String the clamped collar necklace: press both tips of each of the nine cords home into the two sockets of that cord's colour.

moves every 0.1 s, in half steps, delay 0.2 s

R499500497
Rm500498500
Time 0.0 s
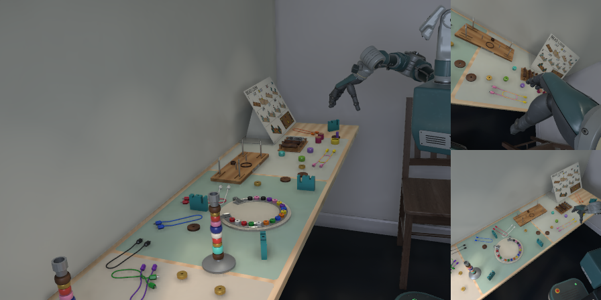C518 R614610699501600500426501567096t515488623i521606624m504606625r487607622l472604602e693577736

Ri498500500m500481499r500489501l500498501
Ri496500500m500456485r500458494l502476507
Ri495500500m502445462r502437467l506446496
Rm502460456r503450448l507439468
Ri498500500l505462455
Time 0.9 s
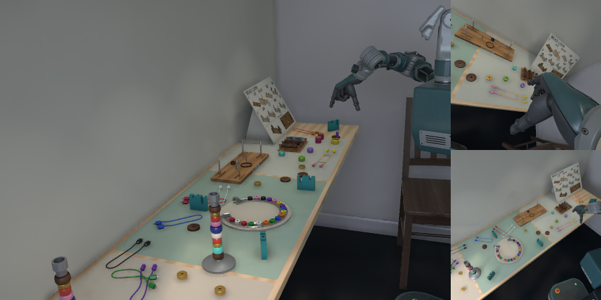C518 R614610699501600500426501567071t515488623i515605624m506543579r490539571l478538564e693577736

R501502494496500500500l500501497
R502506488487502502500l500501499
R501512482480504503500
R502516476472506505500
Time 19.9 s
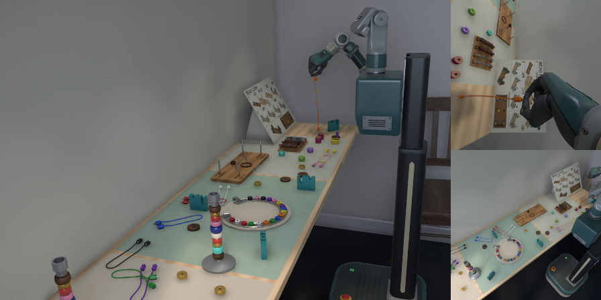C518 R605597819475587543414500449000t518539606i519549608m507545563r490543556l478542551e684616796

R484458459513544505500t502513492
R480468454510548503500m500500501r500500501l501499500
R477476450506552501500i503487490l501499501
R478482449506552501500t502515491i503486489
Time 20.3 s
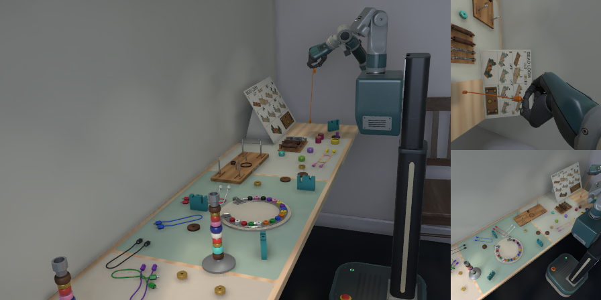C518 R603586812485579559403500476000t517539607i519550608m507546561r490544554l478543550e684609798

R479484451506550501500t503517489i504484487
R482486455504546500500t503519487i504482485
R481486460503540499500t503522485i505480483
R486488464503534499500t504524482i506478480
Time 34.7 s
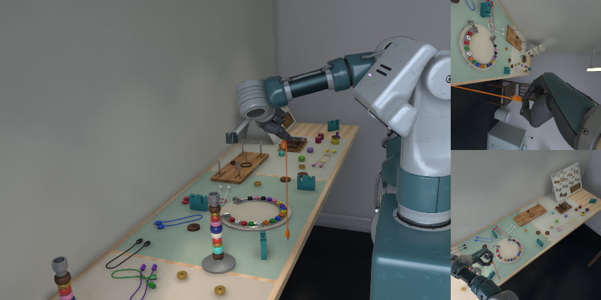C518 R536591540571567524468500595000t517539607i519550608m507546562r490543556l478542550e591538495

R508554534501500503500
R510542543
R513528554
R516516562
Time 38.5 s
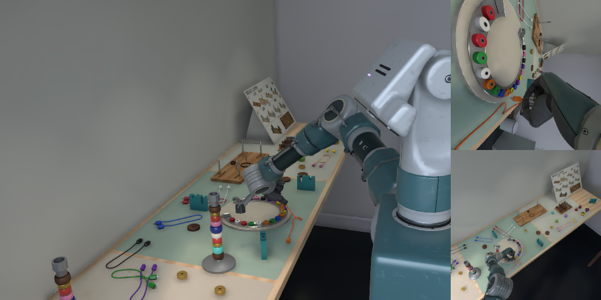C518 R539657584570567524468500595000t517539607i519550608m507546563r490544556l478542551e569572513

R502506501
R502508497
R502506497
R504504498
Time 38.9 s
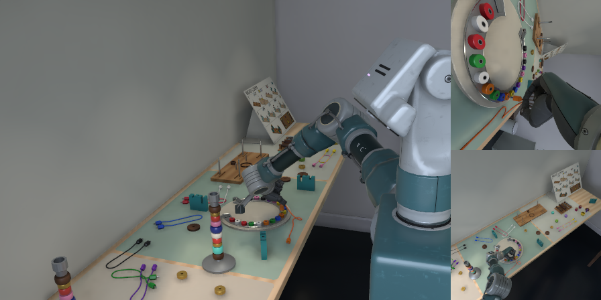C518 R539659587570567524468500595000t517539607i519550608m507546563r490544556l478542551e567573513

R504504498
R505510496
R505514496
R505516496t502515491i503486489
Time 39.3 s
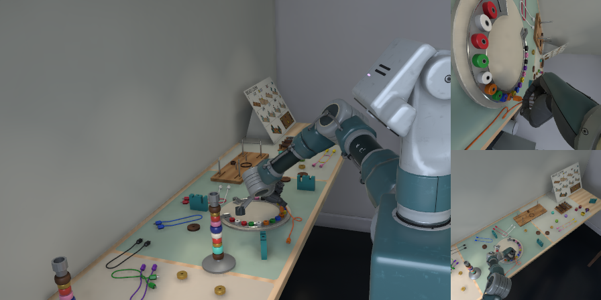C518 R539660587570567524468500595000t517539607i519550608m507546563r490544556l478542551e566574513

R505514496t503517489i504484487
R505512496t503520487i504482485
Rt504522485i505480483
Rt504524483i506478481
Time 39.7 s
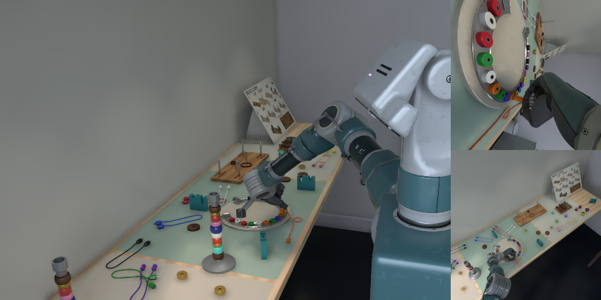C518 R540662586570567524468499595000t517539607i519550608m507546563r490544556l478542551e566575513

R504510498498500499500t504526480i506477478
hold
hold
hold
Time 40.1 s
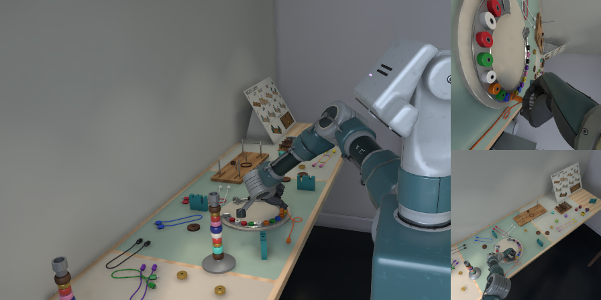C518 R540662586570567524468499595000t517539606i519550608m507546563r490544556l478542551e566575513

R506518494
R507524492
R507524492
R508526493
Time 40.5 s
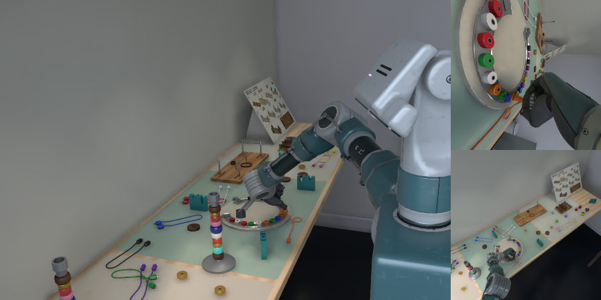C518 R540663586570567524468500595000t517540606i519550608m507546563r490544556l478542551e565575513

R510526494
Rt504525481i506476479
R506516497
R504506498t504524482
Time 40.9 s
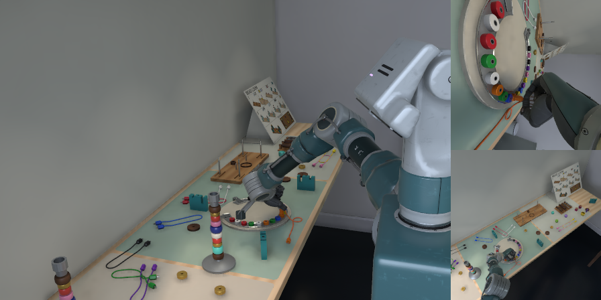C518 R539663586570567525468499595000t517540605i519551607m507546563r490544556l478542551e565576513

R504496498
R505490498
R506488497
hold
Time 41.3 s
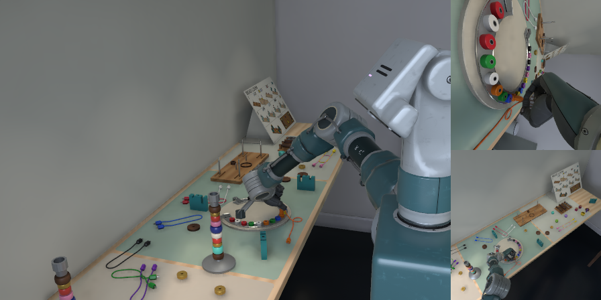C518 R539663586570568524468500595000t517540606i519551607m507546563r490544556l478542551e565575513

Rt503522484i505479482m500500499
Rt503521485i505479483
Rt504523483i506478481
Rt504525481i506476478m500500501
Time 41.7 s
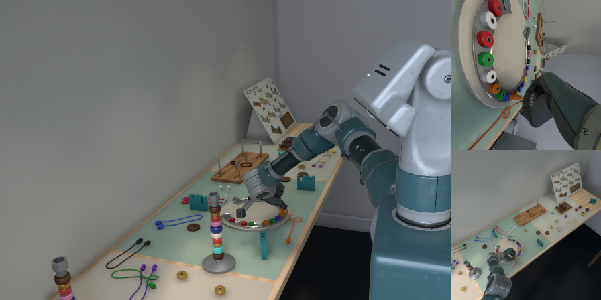C518 R540662586570567524468500595000t517540606i519550608m507546562r490544556l478542551e566574513

Ri506477478
R501498498t503518487i504484486m500500502r500499502l500499501
R502498497t501503496i500500496m500498507r500497506l501498505
R502498497t500491500i498513500m500499507r500498506l500499505
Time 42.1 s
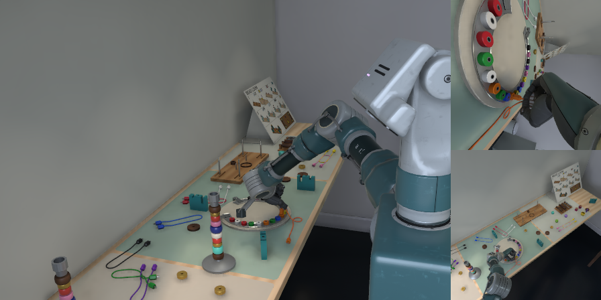C518 R540662586570567524468500595000t517540606i519550608m507546562r490544556l478542551e566574513

R502496497t500489501i498515500m499499509l501499507
R502488497t500488502i498514501r500500502
R502480497499500502500t500495500i499505500r500500502l501499503
R502474497497500505500t500499500r500500502
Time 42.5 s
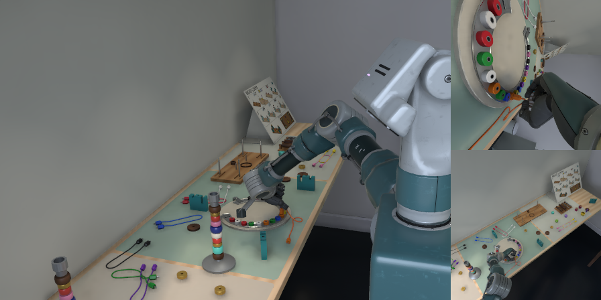C518 R540662586570567524468500595004t517533606i518560607m507544570r490541562l478540556e566574513

R503470495497500510500t500501500i500498500m500500501r500500502
R505468491495500518500t500501500
R506470490493500524500r500499501
R507478488491500532500r500499501
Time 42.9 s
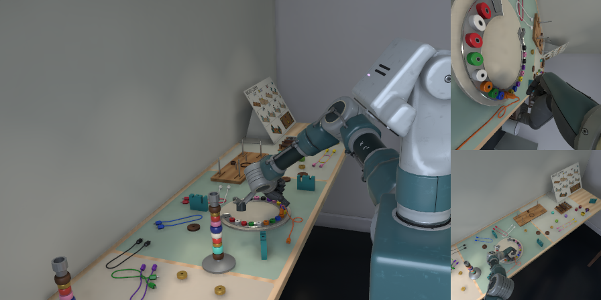C518 R540657586568570523468500595011t517529607i517566608m506544574r490541564l479539559e571572513

R508488486488500537500
R509494484487500539500
R510496487487500539500
R509496489490500534500e591640489
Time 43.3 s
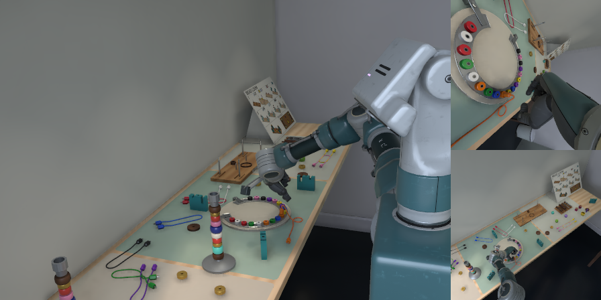C518 R540654584549586516468500595010t517529606i517565608m506543574r490540566l479539560e593576513

R501500487492498526500e565664482
R502502485493498521500e536640477
R510498487494500519500
R509496484491496527500
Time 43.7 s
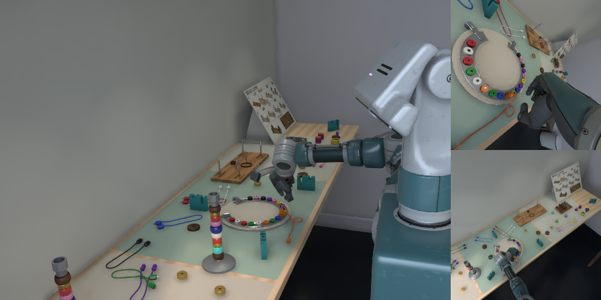C518 R539654581529595510467500594010t517529606i517565608m506543574r490540566l479539560e605598511

R510498478488492533500
R511498472488486534500
R511498469486482533500
R510498466487476532500
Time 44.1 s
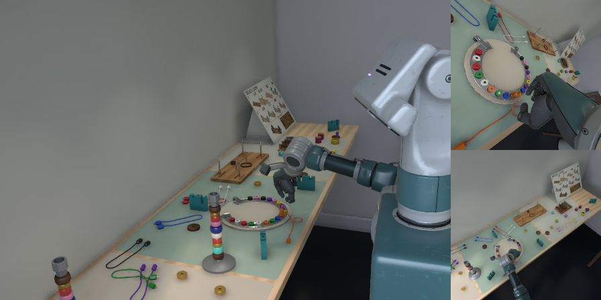C518 R540654578511599504464500593010t517529606i517565608m506543574r490540566l479539560e611617505

R509498464485472531500
R507496463485470526500
R506498464485468522500
R506498469488464516500
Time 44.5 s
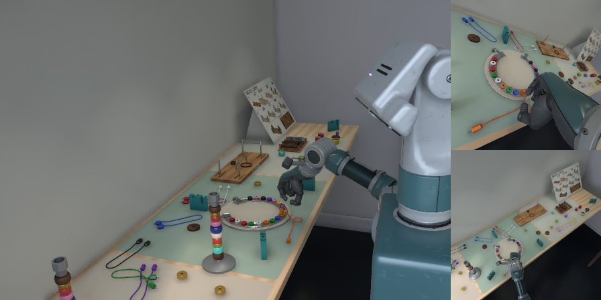C518 R541654571488599493449500586010t517529606i517565608m506543574r490540566l479539560e615629497

R504498472490462513500
R502498476493460508500
R501498478496458502500
R502498480500456500500
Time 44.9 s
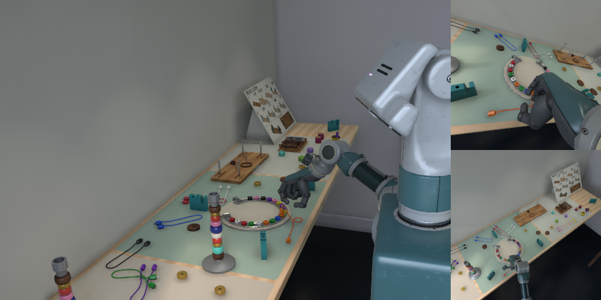C518 R542653564479596480430500571010t517529606i517565608m506543574r490540566l479539560e615633495

R501498482500456500500
R500504484500458500500
R502512485500462500500
R501516487500470500500
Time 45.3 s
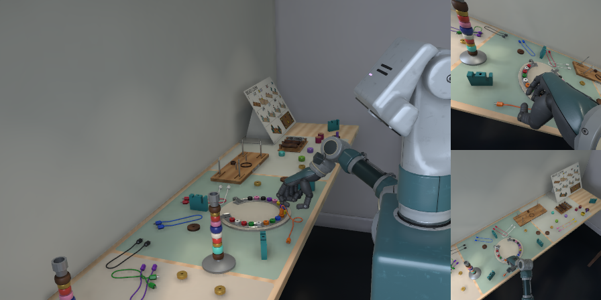C518 R542653560485595473411500546010t517529606i517565608m506543574r490540566l479539560e613630498

R501518489500476500500
R500518491500484500500
R501518494501490498500
R500512496
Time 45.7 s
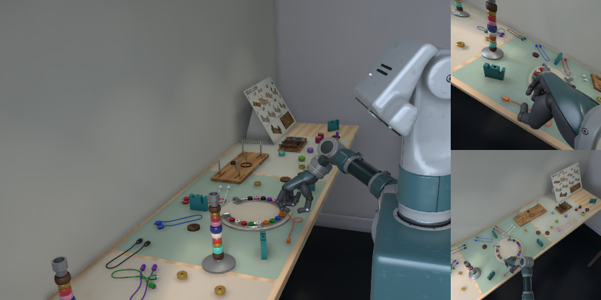C518 R542657558492595470403500525010t517529606i517565608m506543574r490540566l479539560e610628500

Re501494503
R502500497
hold
hold
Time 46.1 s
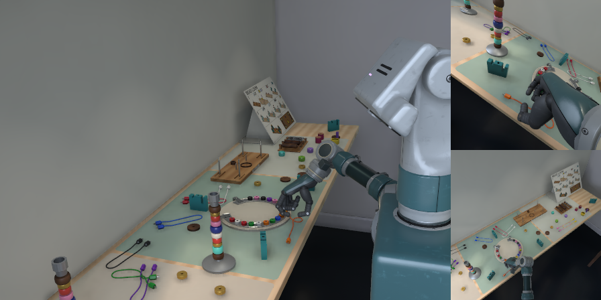C518 R542659558494595470402500520010t517529606i517565608m506543574r490540566l479539560e610628501

hold
R493502489500496500500
R488504481500492500500
R482512476500488500500
R480520475499488502500
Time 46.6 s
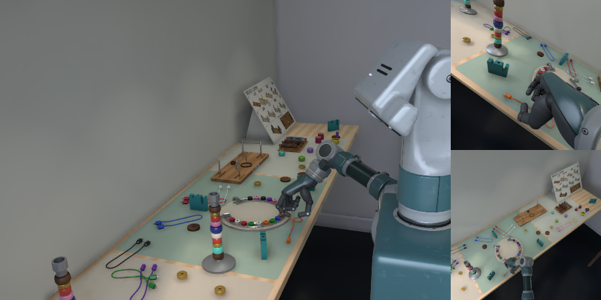C518 R542660557494595470402500519010t517529606i517565608m506543574r490540566l479539560e610628501

R482534478499490502500
R488540484502492501500
R494546490
R498546495
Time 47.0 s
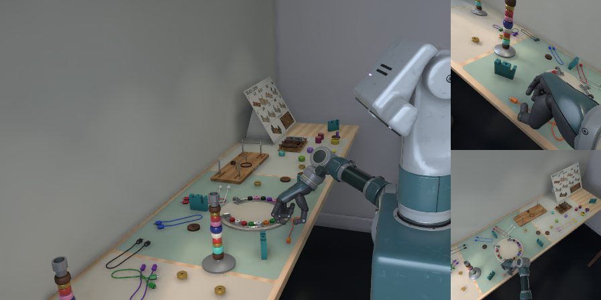C518 R538664553496595469401500511010t517529606i517565608m506543574r490540566l479539560e608630500

R502536497
R501524498
R501512498
hold
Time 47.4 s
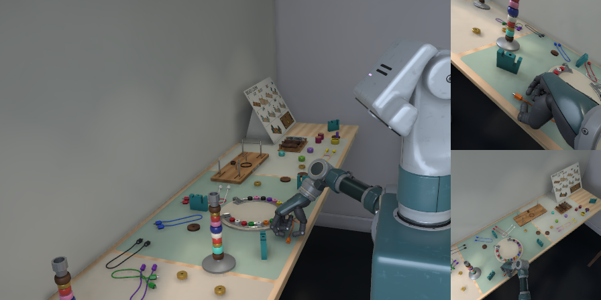C518 R538673552497595469400500509010t517529606i517565608m506543574r490540566l479539560e607633499

hold
Rt500504500i501495500
R501502498498500499500
Ri501495500
Rt499502501i500495500
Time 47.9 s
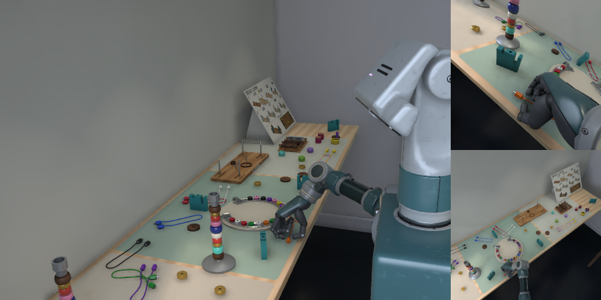C518 R538675552497595469400499510009t518530606i518564608m506543574r490540566l479539560e607634499

Rt499502501i500495500
Ri500495500
Rt500503500i501495500
Rt500503500i501495500
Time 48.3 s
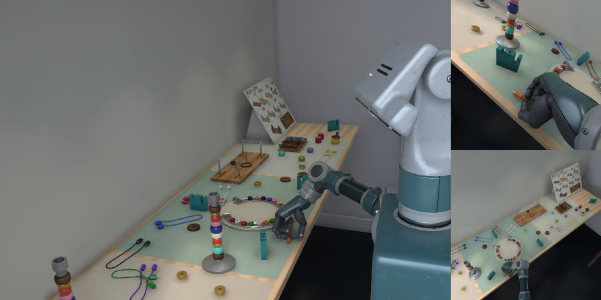C518 R538675552497595469400500510002t518534606i518558608m506544574r490540566l479539560e607634499

Rt499503500
Rt499503500i500495499
Rt499503500
Rt500504500i501496498
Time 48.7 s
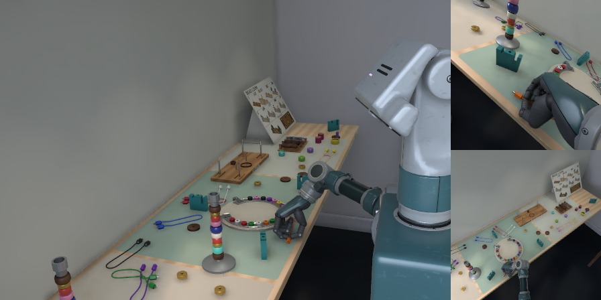C518 R538675552497595469400500510000t518536606i519552608m506544574r490540566l479539560e607634499

Rt500504500
R500500496501500498500t499500500i500499499
R500492496503500499500t501509495i502490494m500500498r500500499l500500499
R500482496505500498500t502518488i504482486m500500497r500500497l500500497
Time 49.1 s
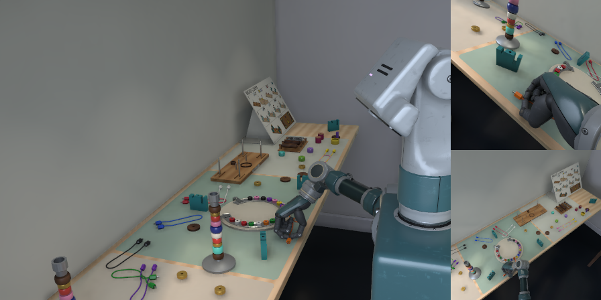C518 R538675552497595469400500510000t518538606i520551608m506544574r490540566l479539560e607634499

R501466498510500499500t503522484i505480483m500500497
R500456500514502499500t503518488i504484487m500500497r500500497l501500497
R497450501522502498500t502514492i503488491m500500497r500500497l501501497
R496448502530502496500t501512493i502489492m500500497e525486496
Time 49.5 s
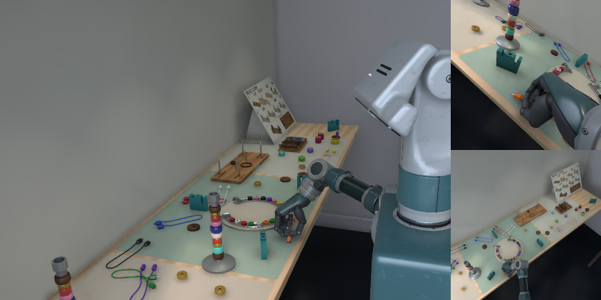C518 R538671552498596472400500510000t518539606i520549607m506544572r490540563l479539557e608633499

R493452508540502495500m500500497r500500497l500500498
R490462510547504494500m500500497l500500498
R487472515553506491500m500500497r500501497l500500498
R485478519558506491500m500500497l500501498
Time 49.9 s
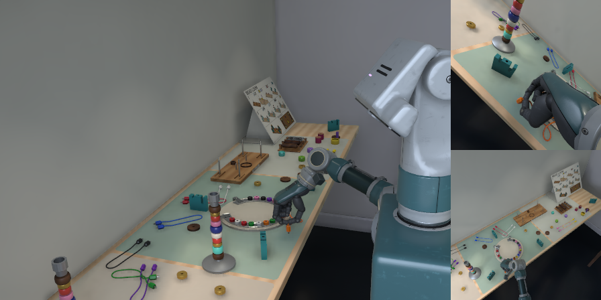C518 R537662554499600493401500511000t518539606i520549607m506544568r491540560l479540554e613631498

R484480521560506491500r499501498
R482482520560506491500m500501498r499501499l500501499
R478484522557506489500l500501499
R477490524552506490500r500502499
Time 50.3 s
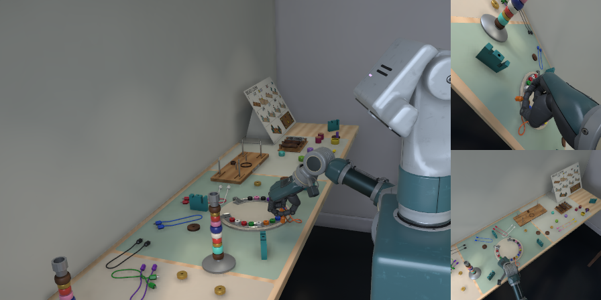C518 R534657560505594532401500515000t518539606i520549607m506544564r490541557l479540552e617632495

R474496529543504492500
R471502532533504494500t502514492i503488491
R471506532524502495500t501513493i502489492
R471508527515500497500
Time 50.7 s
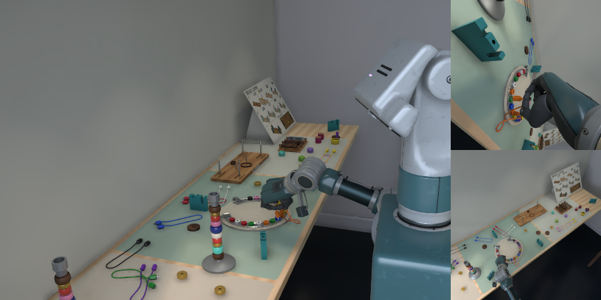C518 R529654567512576564402500519000t518539606i520549607m506545563r490543556l478541551e616633494

R476508523508500498500
R482506520
R490504510
hold
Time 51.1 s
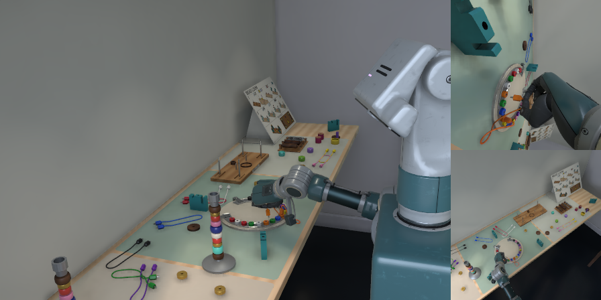C518 R523656573515567572402500520000t517539606i520549608m506545563r490543556l478541551e611633497

R501498498
hold
hold
hold
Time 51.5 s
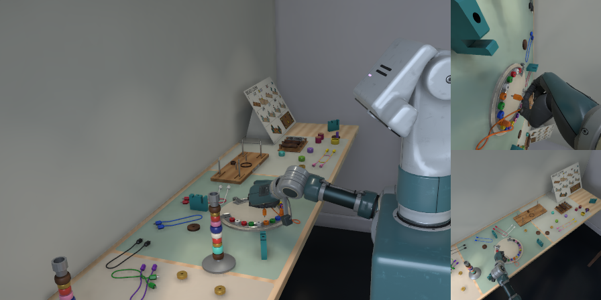C518 R521656575515567573402500520000t517539606i520549608m506545563r490543556l478541551e610633498

hold
hold
hold
hold
